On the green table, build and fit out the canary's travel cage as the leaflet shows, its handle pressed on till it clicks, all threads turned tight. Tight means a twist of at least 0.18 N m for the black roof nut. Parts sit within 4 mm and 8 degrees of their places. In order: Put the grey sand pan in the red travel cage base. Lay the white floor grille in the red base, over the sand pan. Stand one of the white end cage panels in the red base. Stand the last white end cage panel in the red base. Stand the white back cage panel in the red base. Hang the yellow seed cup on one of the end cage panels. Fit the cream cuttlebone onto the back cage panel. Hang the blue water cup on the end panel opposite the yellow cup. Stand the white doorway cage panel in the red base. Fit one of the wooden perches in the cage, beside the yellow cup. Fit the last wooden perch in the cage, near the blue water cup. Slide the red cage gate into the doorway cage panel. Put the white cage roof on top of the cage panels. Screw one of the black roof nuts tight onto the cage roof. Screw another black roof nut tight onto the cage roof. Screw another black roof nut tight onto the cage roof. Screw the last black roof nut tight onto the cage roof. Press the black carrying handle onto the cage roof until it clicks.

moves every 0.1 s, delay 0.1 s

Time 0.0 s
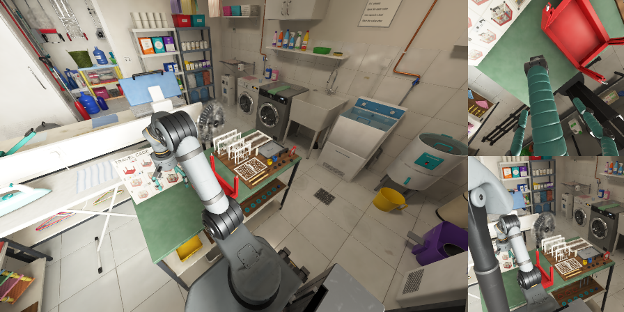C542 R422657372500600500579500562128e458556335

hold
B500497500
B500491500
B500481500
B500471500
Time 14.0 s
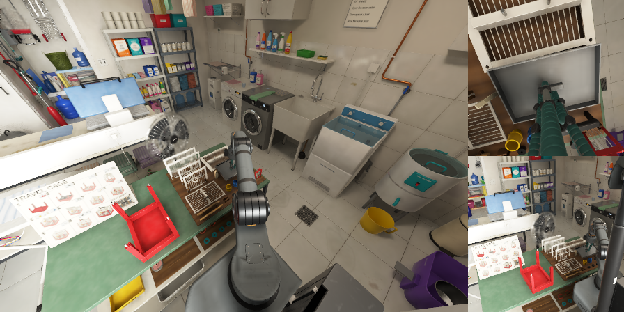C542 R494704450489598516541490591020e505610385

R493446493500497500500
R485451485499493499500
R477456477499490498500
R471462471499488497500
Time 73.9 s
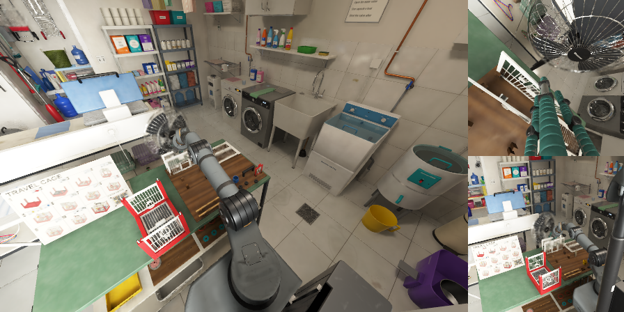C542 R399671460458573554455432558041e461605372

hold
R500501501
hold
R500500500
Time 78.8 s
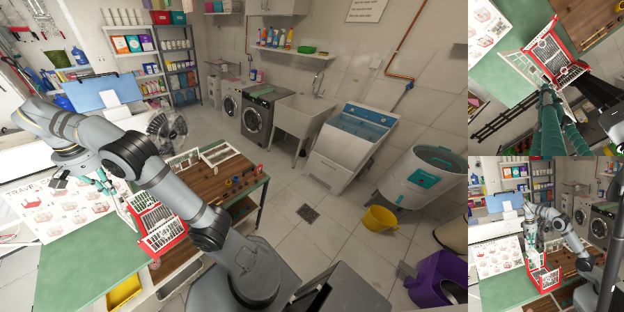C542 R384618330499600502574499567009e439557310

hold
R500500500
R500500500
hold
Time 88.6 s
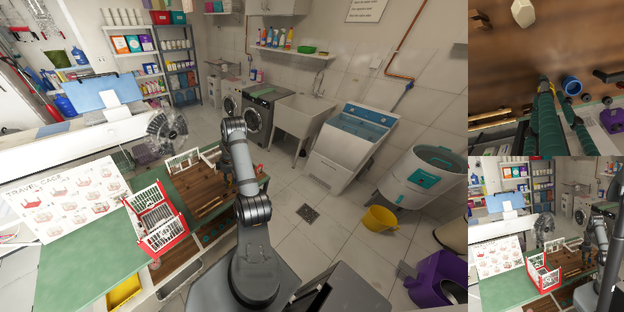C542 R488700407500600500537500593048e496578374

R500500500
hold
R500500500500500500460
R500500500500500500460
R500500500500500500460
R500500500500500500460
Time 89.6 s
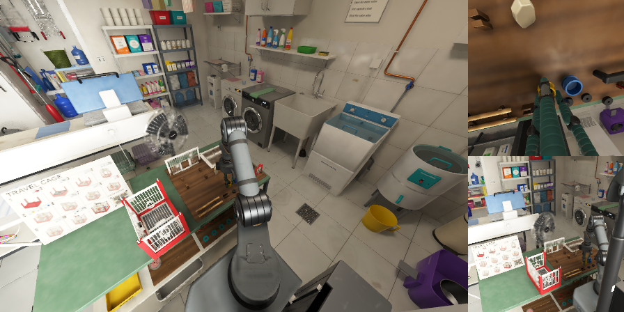C542 R488700407500600500537500593036e496578374

hold
hold
R500492500
R500482500
R498469497
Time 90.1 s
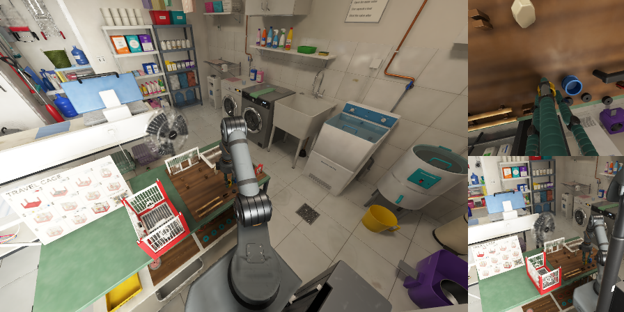C542 R488699407500600500537500593036e496577373

R495460493
R486460484e497473475
R477467474499499499500e491475472
R471472467
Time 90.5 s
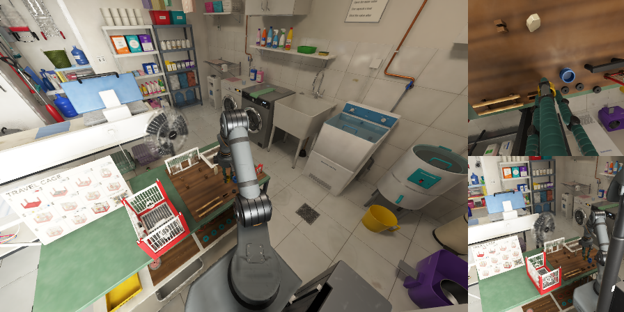C542 R485684404499600501537499593036e497566364

R468474464
R468475463
R468475464499499500500
R469476464
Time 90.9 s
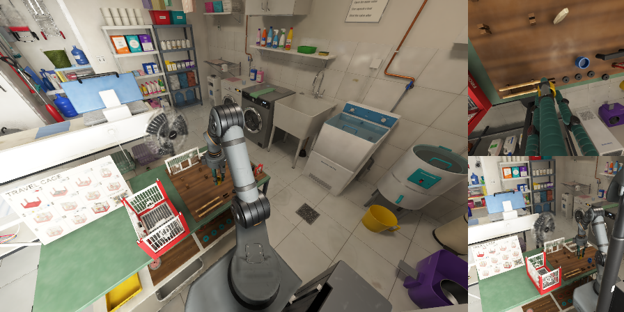C542 R473672389500600501536499593036e491556351

R469476464
R468475464
R468475464499499500500
R468476464
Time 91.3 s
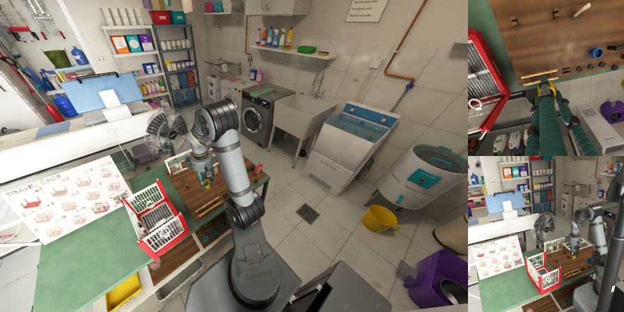C542 R459661374500600501535499594036e486549336

R468476464
R468475464
R468476464499499500500
R467480463
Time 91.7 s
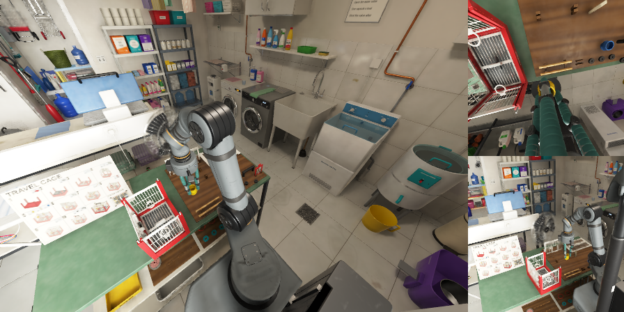C542 R445650358500600501535499594036e483546324

R466485462499499500500
R465492461
R465498461
R466501463
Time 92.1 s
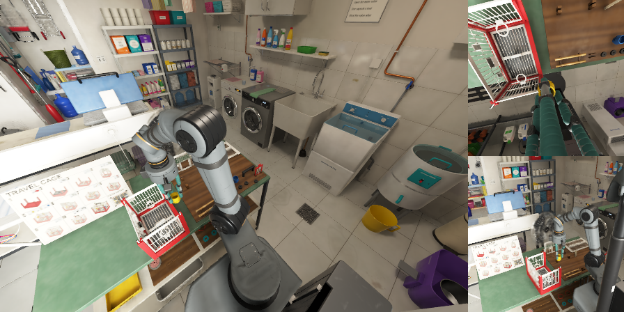C542 R431643341500600500533500594036e478545316

R470502466500499500500
R478504474
R486504483
R492503492
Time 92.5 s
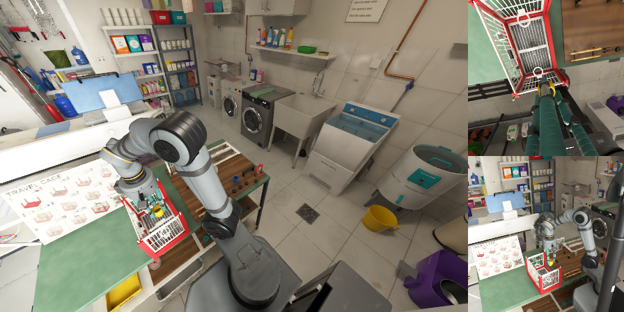C542 R418644327501600501532499595036e468546311

R496502496
hold
hold
hold
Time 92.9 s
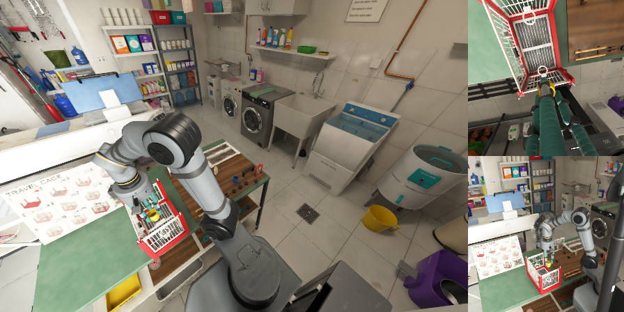C542 R415645324501600500533500595036e466546310

hold
hold
R500508500
R500519500
R499533500
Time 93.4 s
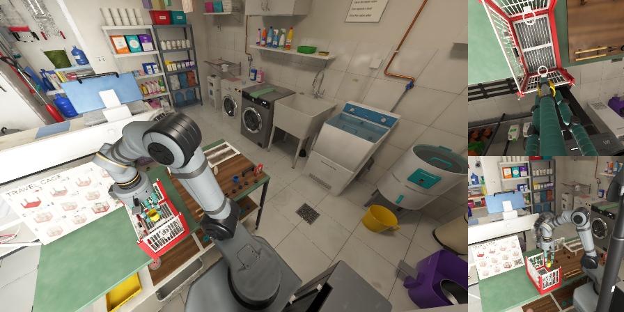C542 R415646325501600500533500595036e466546310

R499543500
R500548500
R500545500
R500535500
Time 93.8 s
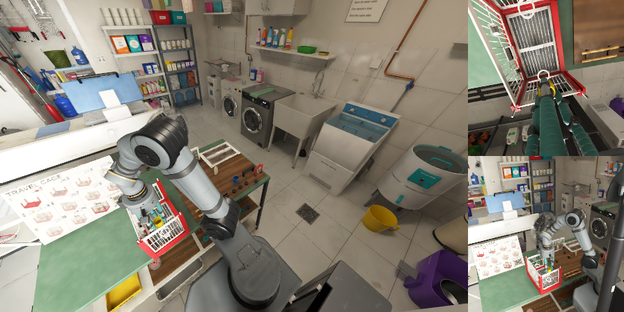C542 R415664325501600500533499595036e456550313

R500524500
R500514500
R500507500
R500503500
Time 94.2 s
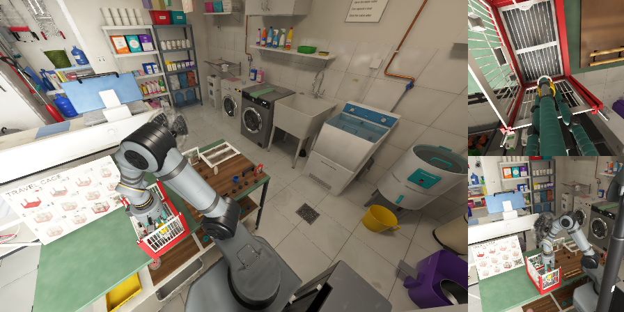C542 R415675325501600500533500595036e449554315

hold
hold
hold
hold
R500505499
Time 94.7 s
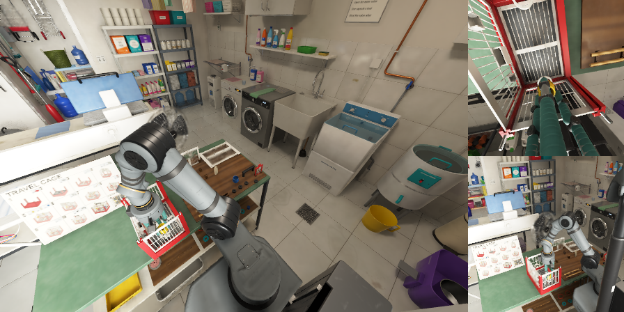C542 R415676325501600500533500595036e449555315

R500510499
R500513500
R500513500
R500510500
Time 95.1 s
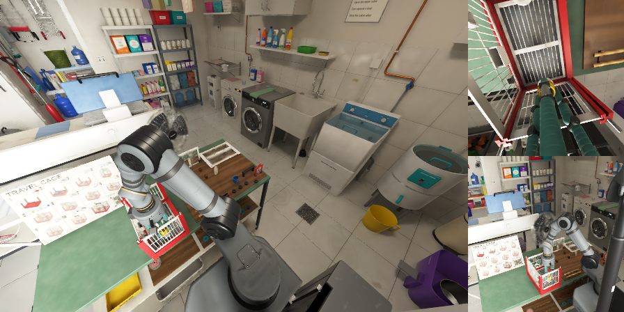C542 R415680324501600500533500595036e446557316

R500506500
R500502500
hold
hold
R500501500500500500512
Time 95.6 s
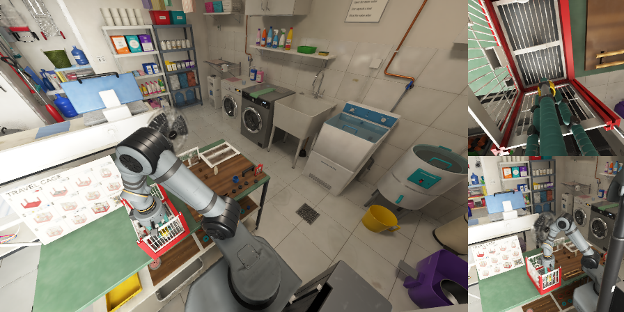C542 R415682324500600500533500595036e444558316

hold
hold
R500500500
hold
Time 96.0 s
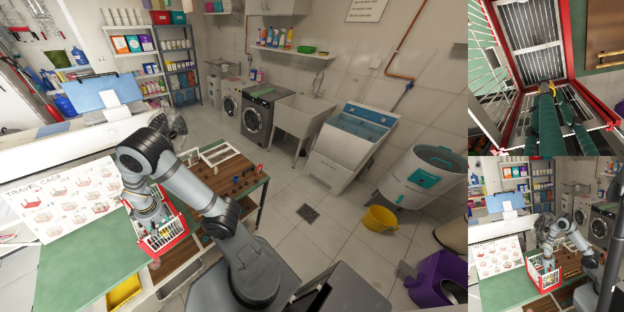C542 R415683324500600500532500595048e444558316

hold
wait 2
R501492500
R501482500
R500466500
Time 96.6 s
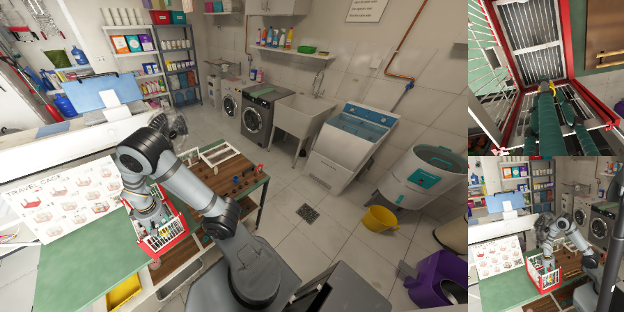C542 R416682324501600500533500595048e445558316

R499455500
R500449501
R501449503500499500500
R503458508500497500500
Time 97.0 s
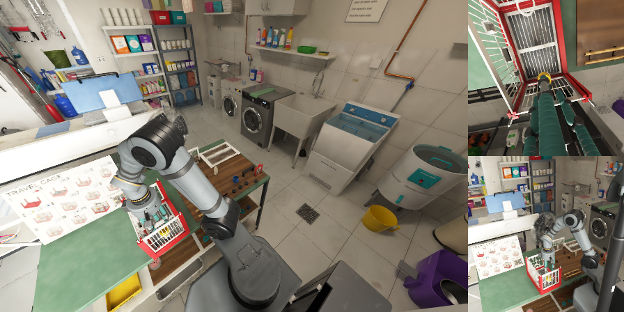C542 R415664325500600500533500595048e457550313

R507470516500494499500
R514483530499490499500
R519493543499486499500
R523499550500484499500
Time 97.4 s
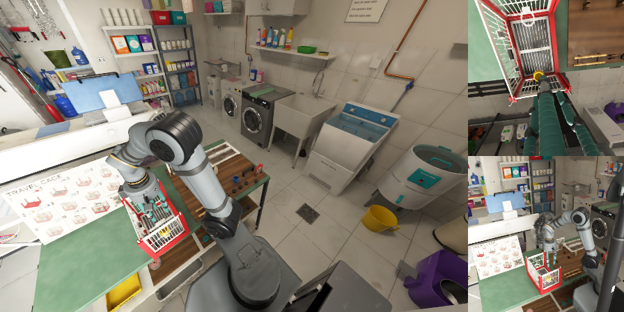C542 R419650332500600500524500597048e467546314

R524500550500483500500
R523502549500483500500
R523504548501483500500
R523509548501484500500
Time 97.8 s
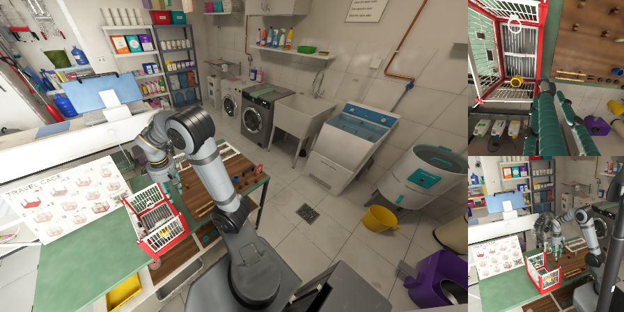C542 R429650353500600499499501600048e472548325

R523514547501484500500
R523518547501484500500
R522518546501484500500
R521518546500484501500
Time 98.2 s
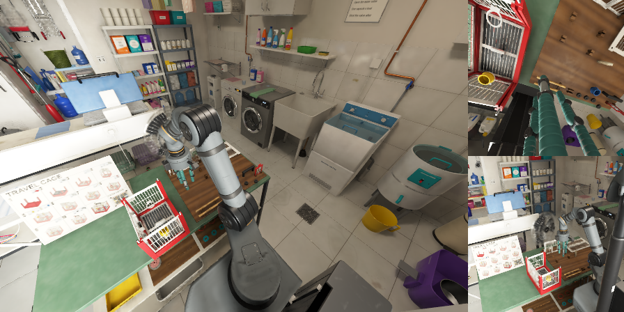C542 R439655373500600499474501597048e475552337

R521519546500484501500
R522519546501485500500
R522518546502485500500
R521518546501484501500
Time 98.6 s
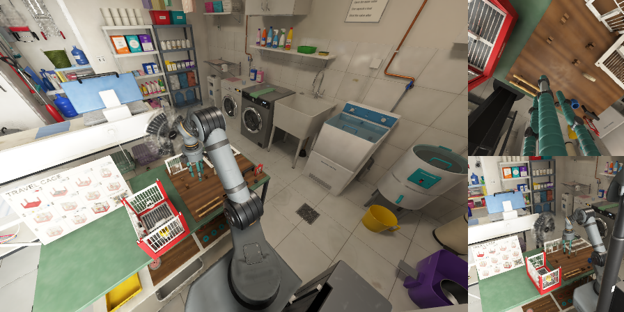C542 R449664393500600498452501588048e477561352

R522519546501484501500
R522519547501484500500
R521518546502484500500
R520517544502485501500
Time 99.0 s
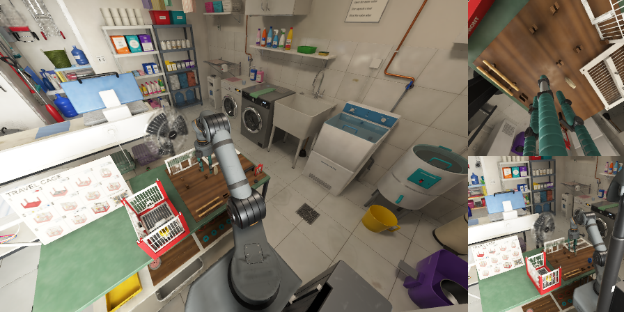C542 R458672413500600498433501574048e481573366

R519516540501487501500
R514512530501490500500
R508508520501493500500
R503504512502496500500
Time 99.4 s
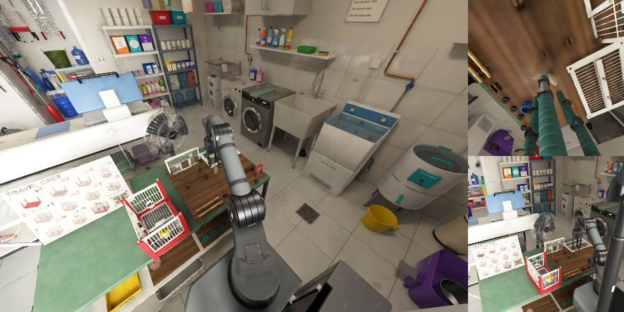C542 R467679429500600498420501560048e484589376

R501502506502498500500
R500500503501499500500
hold
hold
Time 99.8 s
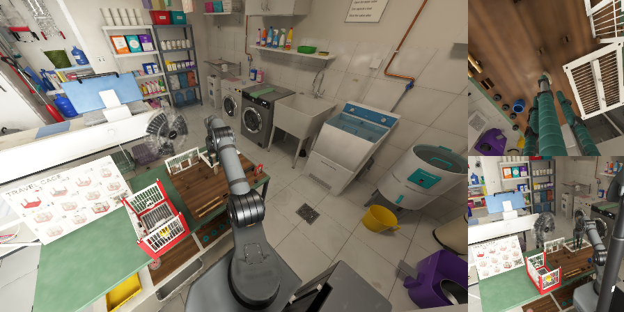C542 R468680433500600500417500556048e485592378

hold
R500507500
R500514501500501500500
R500521501
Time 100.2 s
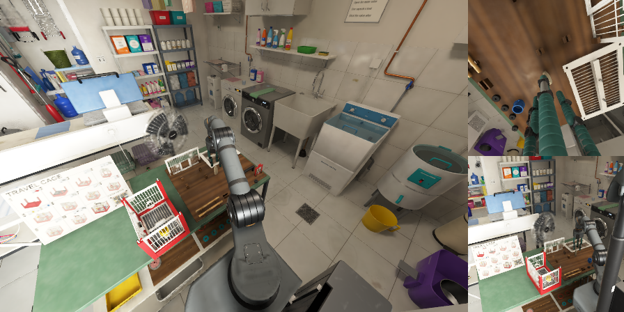C542 R468682433500600500417500556048e485593379

R499523501
R499522500
R500519500
R500516500
